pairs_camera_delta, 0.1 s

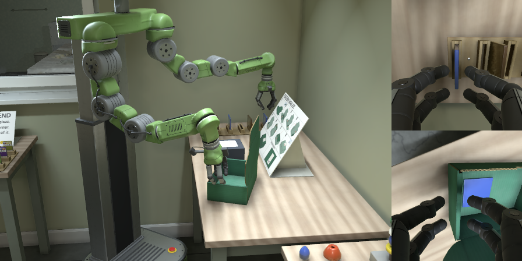R 90 174 1582, 22 81 54, 22 -58 78, 30, tips 18 -23 147, 18 23 147, -18 23 147, -18 -23 147. L 385 -132 2323, 2 94 34, -100 3 -4, 20, tips 18 18 146, 18 -18 146, -18 -18 146, -18 18 146. Base. Camera 1599, -2 -94 -34

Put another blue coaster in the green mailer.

R: position x=+1 y=+0 z=+1 grip=+1 thumb thumb_x=+0 thumb_y=+0 thumb_z=+0 index index_x=+0 index_y=+1 index_z=+0 middle middle_x=+0 middle_y=+0 middle_z=+0 ring ring_x=+0 ring_y=+0 ring_z=+0 | L: position x=+1 y=+2 z=+1 rotation rx=+0.1 ry=+0.1 rz=+0.0 thumb thumb_x=+0 thumb_y=+0 thumb_z=+0 index index_x=+0 index_y=+0 index_z=+0 middle middle_x=+0 middle_y=-1 middle_z=+0 ring ring_x=+0 ring_y=+0 ring_z=+0 | base forward=+0 left=+0 turn_left=+0.0
